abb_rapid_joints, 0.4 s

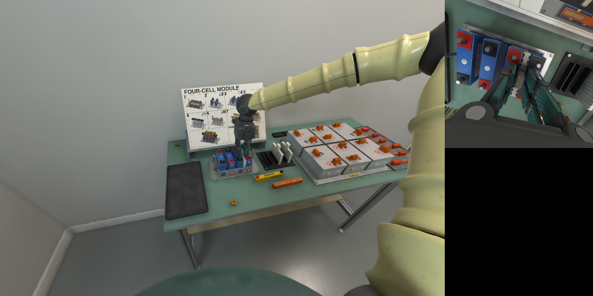R joints 131 37 39 111 -65 -59 49, 695 -200 114, 0 1 -100, 7 -100 -1, 22. Torso joints 620. Base. Camera 134 -14 627, 75 -12 -65, -16 -99 0
MoveAbsJ [130.9,37.0,38.8,111.3,-64.8,-58.9,48.5], vmax, fine, tool0;
g_MoveTo 21.9;
Set_torso [619.9];
Set_base [0.0,0.0,0.0];

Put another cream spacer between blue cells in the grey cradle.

MoveAbsJ [134.1,39.4,39.6,110.4,-62.8,-63.6,45.6], vmax, fine, tool0;
Set_torso [618.5];
